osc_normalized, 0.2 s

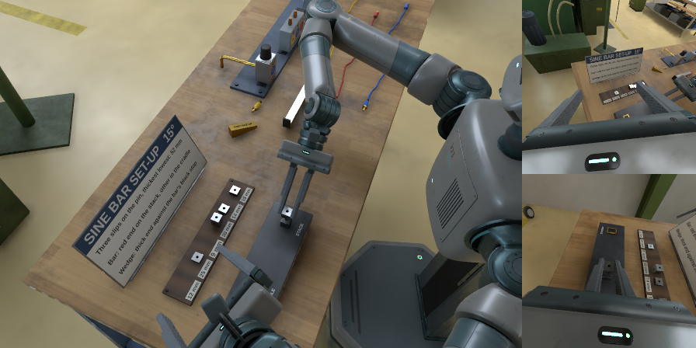R 493 39 967, 26 73 -63, 94 -34 0, 24. L 640 329 1203, 53 -60 -60, -59 -77 24, 128. Base. Camera 519 554 1834, 5 -58 -81, -100 -8 0

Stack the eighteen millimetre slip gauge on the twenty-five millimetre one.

[0.003, -0.001, -0.080, 0.000, 0.000, 0.000, 1.00, 0.000, 0.000, 0.000, 0.000, 0.000, 0.000, -1.00, 0.000, 0.000, 0.000]
